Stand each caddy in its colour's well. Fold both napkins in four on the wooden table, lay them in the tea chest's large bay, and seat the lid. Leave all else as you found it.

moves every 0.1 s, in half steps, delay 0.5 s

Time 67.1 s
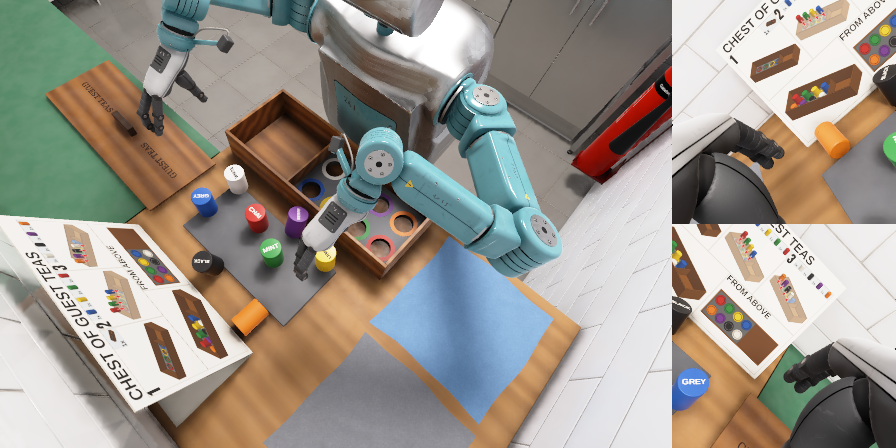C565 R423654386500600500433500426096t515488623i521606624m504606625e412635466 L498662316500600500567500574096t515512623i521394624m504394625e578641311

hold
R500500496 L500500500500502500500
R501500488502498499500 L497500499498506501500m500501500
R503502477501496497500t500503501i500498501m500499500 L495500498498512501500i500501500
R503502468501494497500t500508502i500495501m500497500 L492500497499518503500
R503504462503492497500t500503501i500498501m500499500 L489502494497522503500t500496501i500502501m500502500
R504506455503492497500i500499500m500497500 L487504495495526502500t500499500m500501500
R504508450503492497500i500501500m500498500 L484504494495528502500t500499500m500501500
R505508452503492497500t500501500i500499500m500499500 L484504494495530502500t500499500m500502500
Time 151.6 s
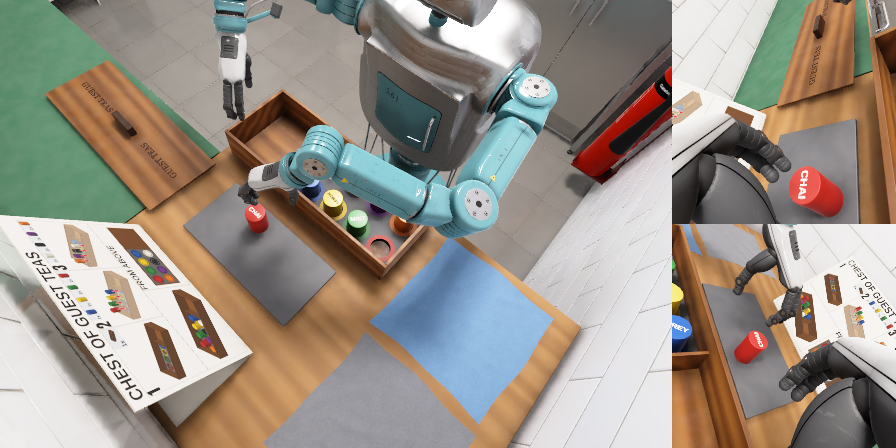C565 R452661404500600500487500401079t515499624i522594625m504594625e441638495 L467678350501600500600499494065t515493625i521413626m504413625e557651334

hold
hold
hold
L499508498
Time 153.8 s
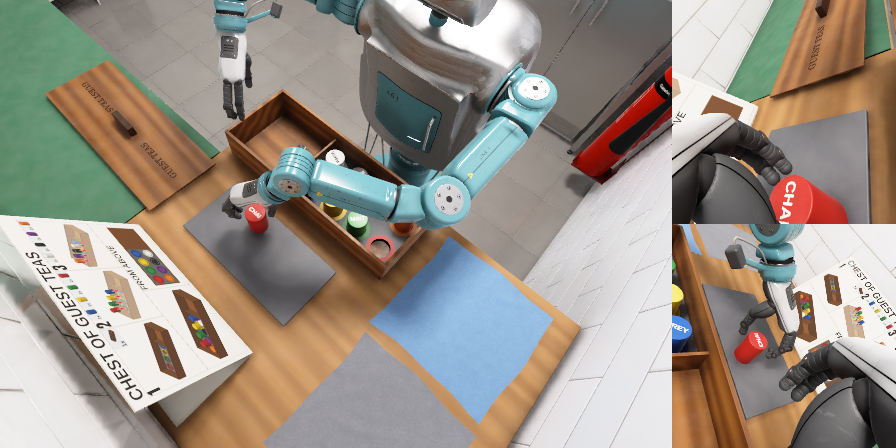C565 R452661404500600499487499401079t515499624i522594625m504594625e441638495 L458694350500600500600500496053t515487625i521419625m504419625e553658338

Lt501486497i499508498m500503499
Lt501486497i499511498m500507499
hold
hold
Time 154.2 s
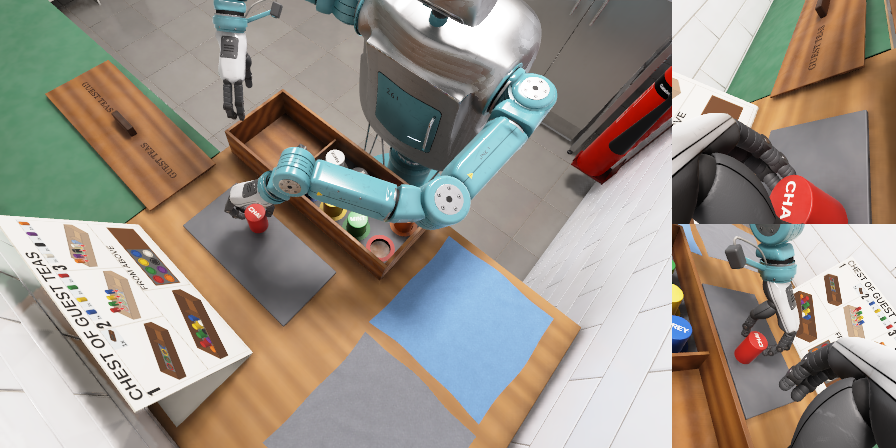C565 R452661404500600499487499401079t515499624i522594625m504594625e441638495 L458693350500600500600500496043t515482625i521425626m504424625e553658338

Lt501486498
hold
L500498500
L500486500
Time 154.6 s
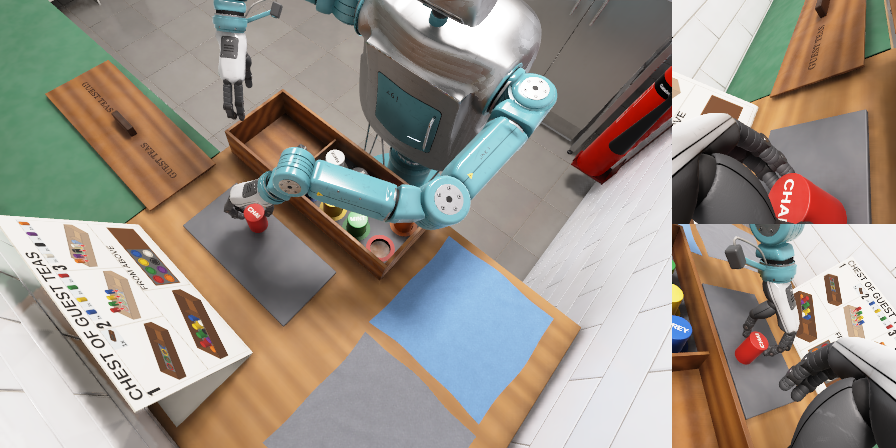C565 R452661404500600499487499401079t515499624i522594625m504594625e441638495 L458694350500600500600500496040t515480624i521426625m504426625e553658338

L500472500
L500458500
L502448499
L510444498e504466494
L524446494e515468485
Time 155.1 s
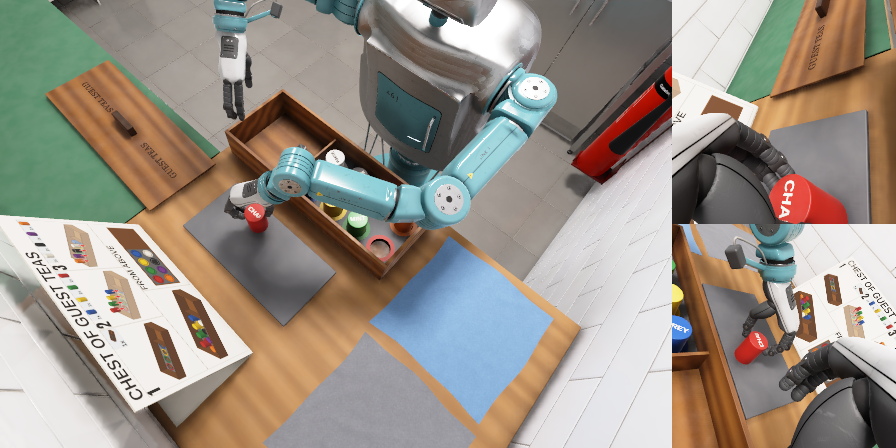C565 R452661404500600499487499401079t515499624i522594625m504594625e441638495 L459693350500600500600500496040t515481624i521426625m504426625e552658338

L544450485e534478472
L563456479t500485497m501505499e551486462
L577462477
L584472476
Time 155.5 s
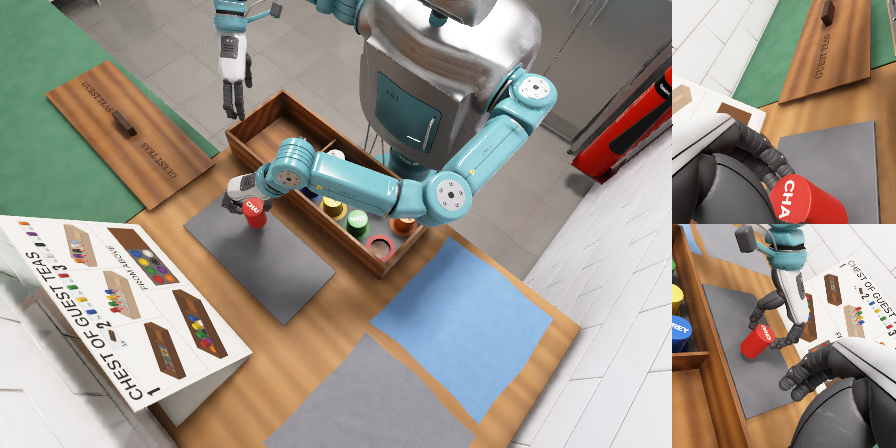C565 R452661404500600499487499401079t515499624i522594625m504594625e441638495 L459684350500600500600500496040t515481624i521426625m504426625e552652338

L582482477
L578492479
L577496481
L580498484
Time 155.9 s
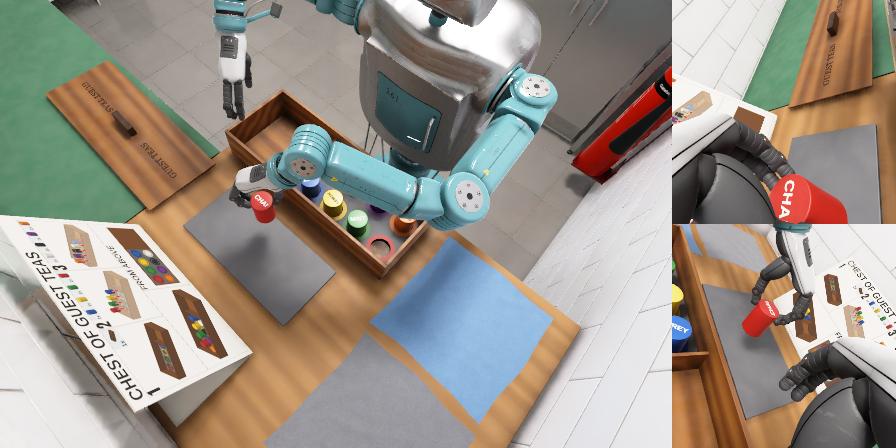C565 R452661404500600499487499401079t515499624i522594625m504594625e441638495 L469674347500600500600500496040t515481624i521426625m504426625e562649330

L582498483
L583498485e581504482
L581498486e581500486
L579500487
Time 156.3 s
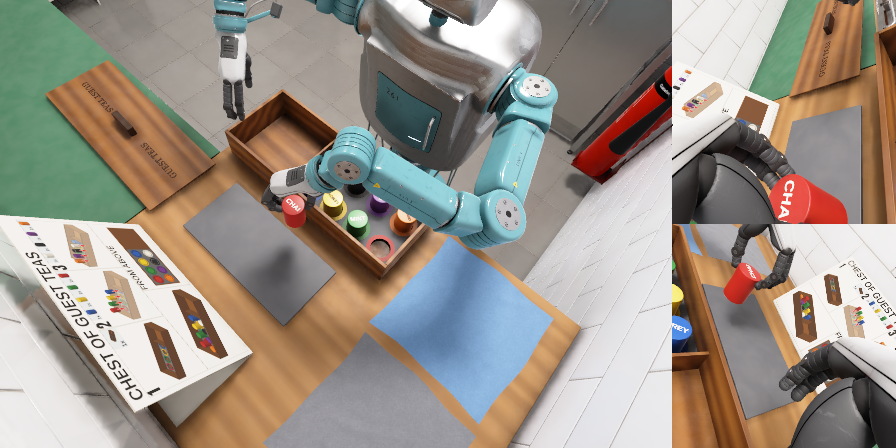C565 R452661404500600499487499401079t515499624i522594625m504594625e441638495 L486670342500600500600500496040t514481624i521426625m504426625e577650323

L576500488
L574500489
L568504492
L562514492
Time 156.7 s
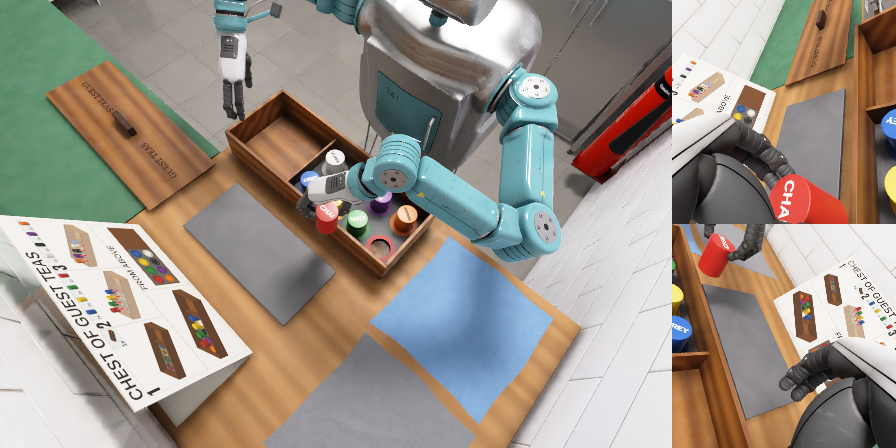C565 R452661404500600499487499401079t515499624i522594625m504594625e441638495 L504670339499600500600501496040t514481624i521426625m504426625e594652319

L551538493
L540560496
L523562498
L511552500t502485497
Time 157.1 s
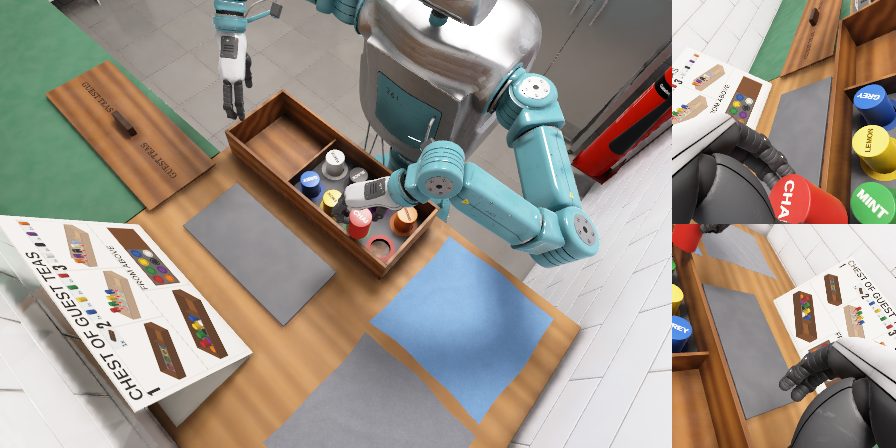C565 R452661404500600499487499401079t515499624i522594625m504594625e441638495 L520670336500600500600500496040t514481624i521426625m504426625e609653319

L502540499
L500528500
L500516500
hold
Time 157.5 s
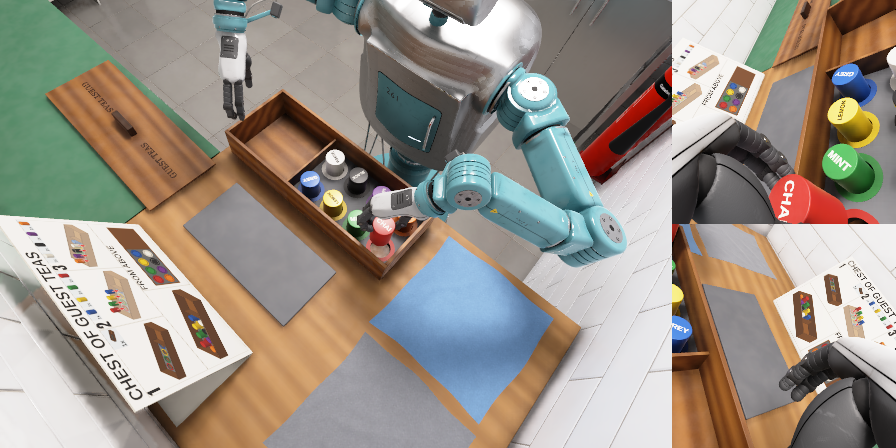C565 R452661404500600499487499401079t515499624i522594625m504594625e441638495 L530679335500600500600500496040t514481624i521426625m504426625e621657321

hold
hold
L499500498
L499504498
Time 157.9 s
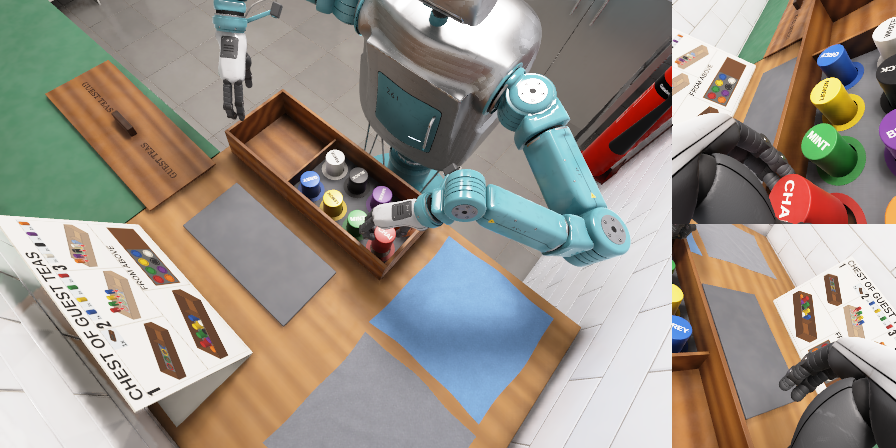C565 R452661404500600499487499401079t515499624i522594625m504594625e441638495 L531687335500600500600500496040t515481624i521426625m504426625e623659322

L501508497
L501510497
L500510500
L500510500
L500508500
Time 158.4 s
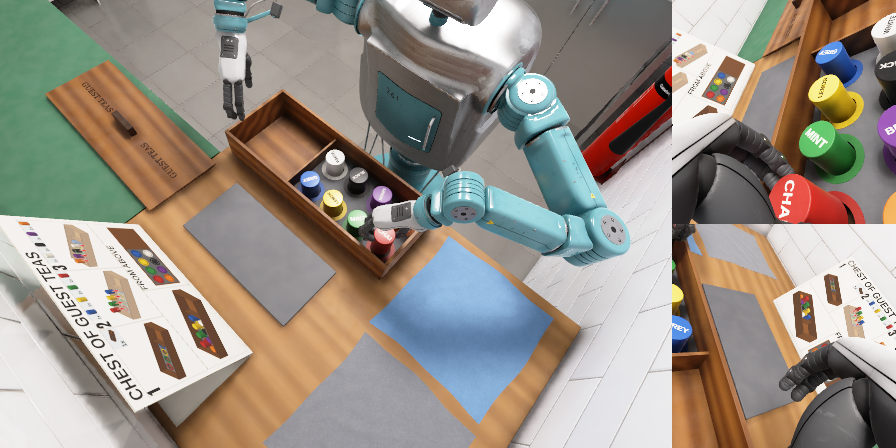C565 R452661404500600499487499401079t515499624i522594625m504594625e441638495 L531687335500600500600500496040t515481624i521426625m504426625e623659322

L500508500
L500508500
L500510500
L500510500
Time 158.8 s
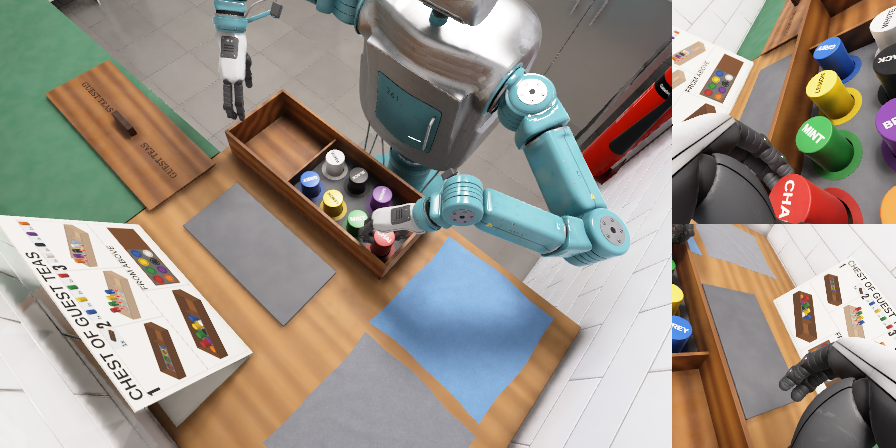C565 R452661404500600499487499401079t515499624i522594625m504594625e441638495 L531690335500600500600500496040t515481624i521426625m504426625e624660322

L500508500
L500508500
L500508500
L500508500
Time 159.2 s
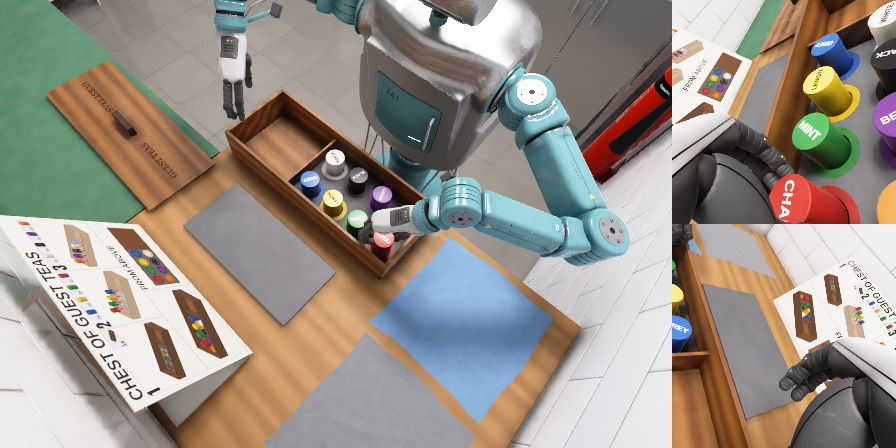C565 R452661404500600499487499401079t515499624i522594625m504594625e441638495 L531692335500600500600500496040t515481624i521426625m504426625e624661323

L500510500
L500508500
hold
L499500498
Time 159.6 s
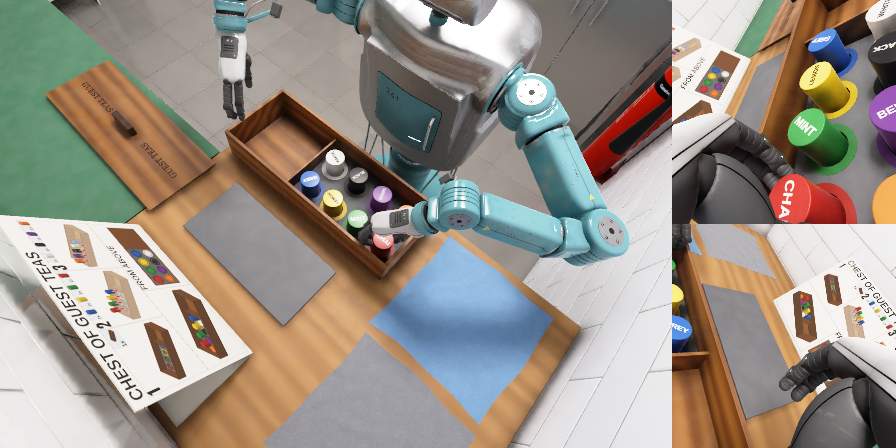C565 R452661404500600499487499401079t515499624i522594625m504594625e441638495 L531694335500600500600500496040t515481624i521426625m504426625e624662323

hold
hold
hold
hold
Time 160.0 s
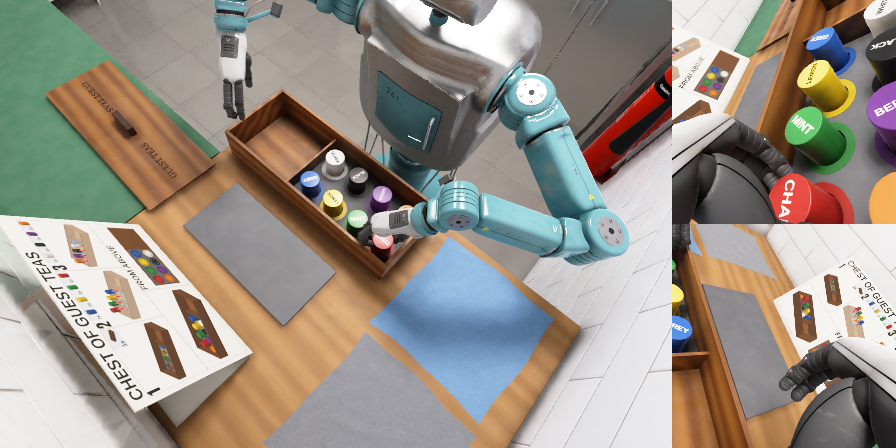C565 R452661404500600499487499401079t515499624i522594625m504594625e441638495 L531694335500600500600500496040t516481624i521426625m504426625e625662323

hold
Lt500491498i500505499m500503499
Lt500499500i500501500m500501500
Lt500501500i500499500m500499500
Lt500501500i500498500m500498500
Lt500501500i500498500m500497500
Lt500502500i500497500m500497500
Lt500503500m500497500
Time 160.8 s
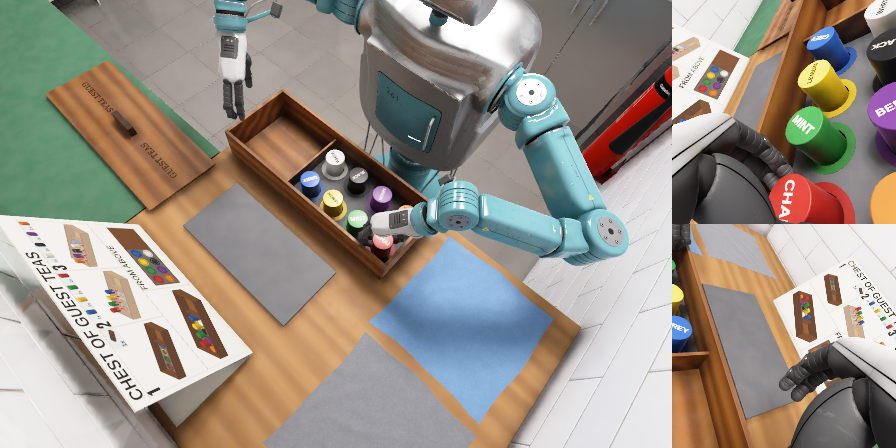C565 R452661404500600499487499401079t515499624i522594625m504594625e441638495 L531694335500600500600500496040t515481624i521426625m504426625e624662323

hold
Lt500501500
hold
hold
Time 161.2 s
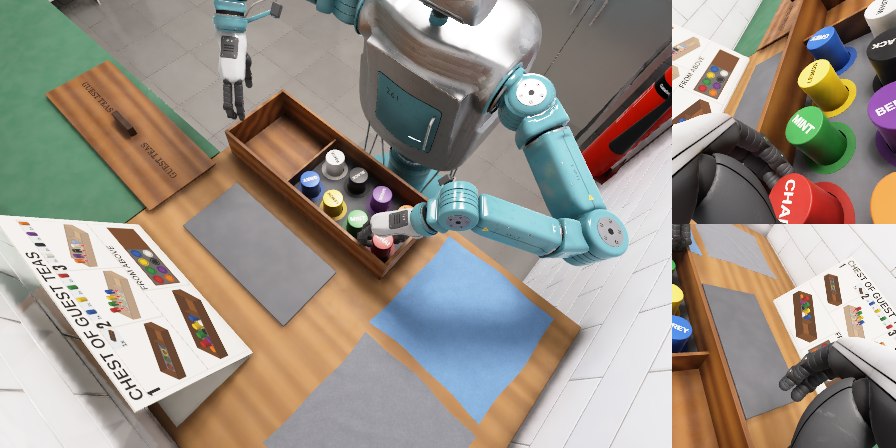C565 R452661404500600499487499401079t515499624i522594625m504594625e441638495 L531694335500600500600500496045t516483624i521424625m504423625e624662323

hold
R504502489500504500500t500501500 L500492500
R510504478500508500500t500502500i500498500m500498500 L501480502
R516508462500512500500t500504500i499497500 L500470500
R520510452500518500500t500502500i500498500m500498500 L500462500i500499500
R526512440500522500500t500502500i500499500 L498458496
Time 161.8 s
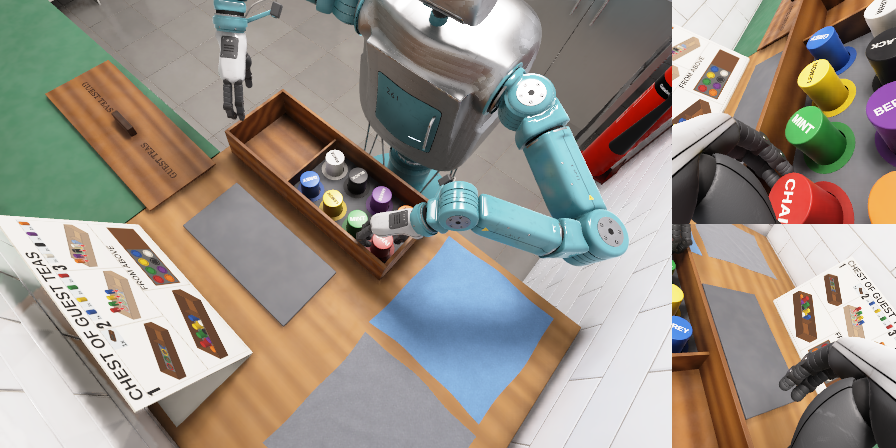C565 R452661404500600499487499401079t515499624i522594625m504594625e441638495 L531694335500600500600500496049t515486624i521422625m504421625e624662323

R532514434500524500500t500507500i500495500m500497500 L496458491
R536516432500526500500t500501500i499500500m500499500 L490460476500496500500
R536516434500528500500t500505500i500497500m500498500e507478416 L481464462500492500500
R536516434500528500500t500501500i500498500m500498500e512480414 L475472454501490502500
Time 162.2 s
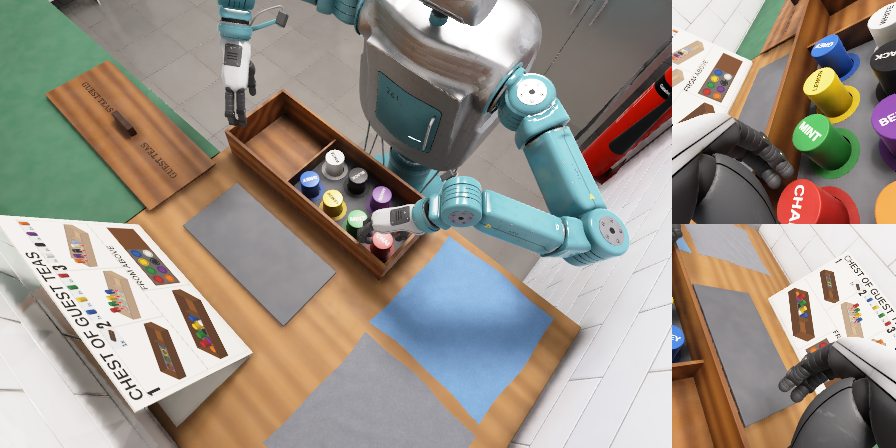C565 R455662397500600500478500402074t515502624i521592625m504592625e440636487 L531688335500600500600500496049t515486624i521422625m504421625e623660322

R538514433500526500500i500499500m500499500e518484411 L475480452501488502500
R541516434500526500500t500507500i500496500m500497500e524484411 L476490451500488500500
R542516436498526501500t500503500i500496500m500495500 L477498453498488501500
R540516437498526501500i500496500 L478502455498488501500
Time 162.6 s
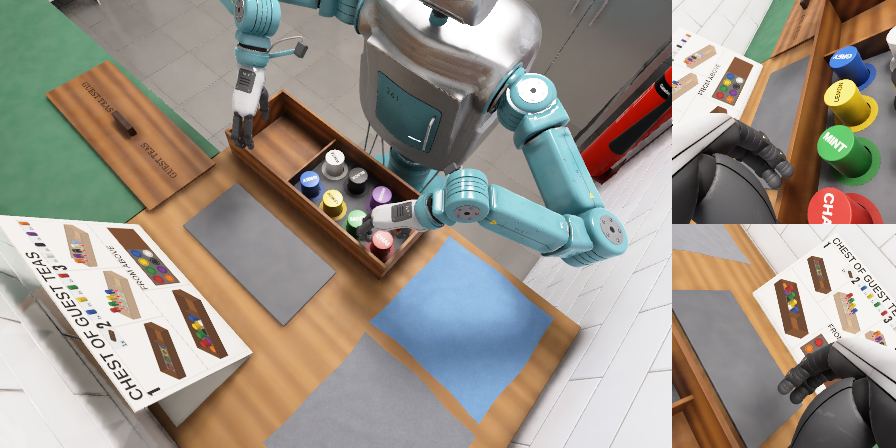C565 R462666383500600500460500408069t515506624i521590625m504590625e440633470 L529680330500600500600500499050t515486624i521421625m504421625e619657321

R542516436500526500500t500502500i500499500m500499500 L478498455500488500500
R544516437500526500500t500508500i500496500m500498500 L480498454500488500500
R545516439498524501500t500499500i501500500m500499500 L479500452498486501500
R546516440498524501500t500503500i500496500m500497500 L478502451498486501500
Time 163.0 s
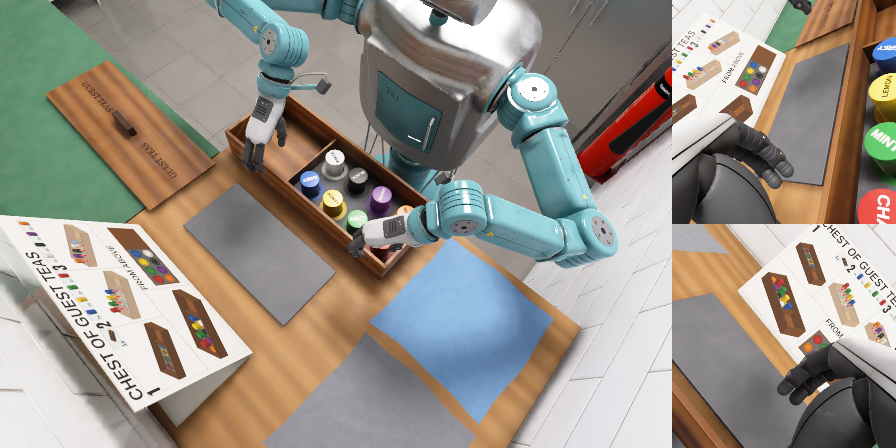C565 R471669368500600500443500418060t516511625i521585625m504587625e445629450 L524677320500600500600500508050t515486624i521421625m504421625e614657320

R546514440500522500500t500499500i500498500e563498429 L478500451500486500500
R548514440500522500500t500502500i500499500m500499500e569498433 L477500449500486500500
R547514442498520501500t500507499i500496499m500498499e569502439 L478500451498486501500
R542512451498516501500t500501500i500499500m500499500 L481500456498486501500
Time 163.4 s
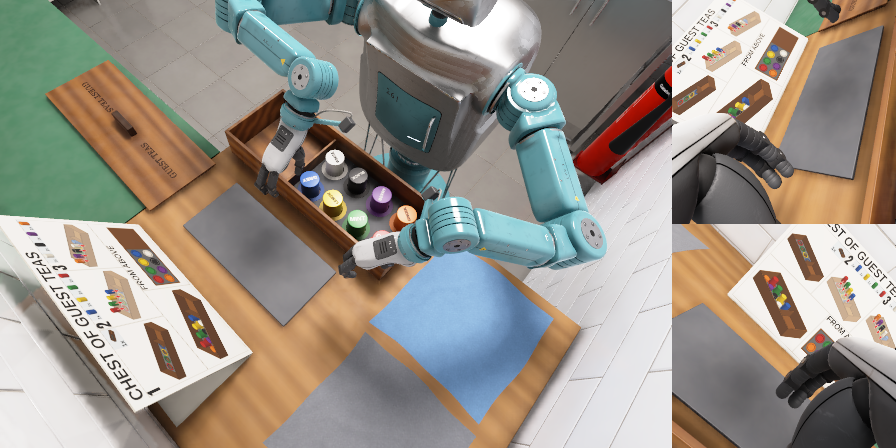C565 R480672355500600500428500430053t516515625i521582625m504584625e455629432 L519677310500600500599500517050t515486624i521421625m504421625e609657319

R534510459500514500500t500498500m500498500 L484500463498488501500
R526508469500510500500 L488500473500492500500
R518504481498506501500 L492500482500494500500
R508502492498504501500m500499500 L496500491
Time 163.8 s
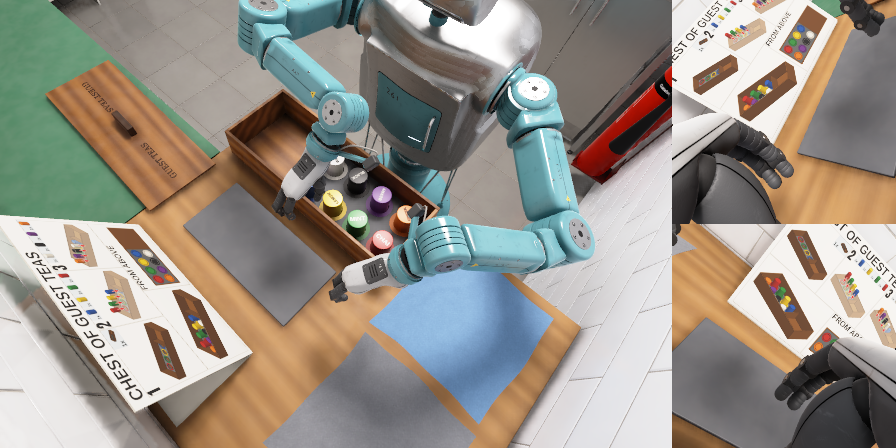C565 R490676342500600500418500443050t516516624i521580625m504582625e469629418 L514677299500600500596500527050t515486624i521421625m504421625e603656319

hold
hold
R500500500 L500500500
B500500501
